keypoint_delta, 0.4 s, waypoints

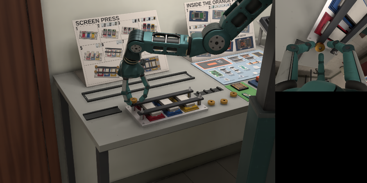R -12 671 1222, 9 98 -15, 48 -18 -86, 40, tips 0 -29 152, 24 14 152, -25 14 153. Base. Camera 1596, 0 46 89, 100 -1 0

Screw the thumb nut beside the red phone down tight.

R491501492495499490539501554t500500500i500500500m500500500
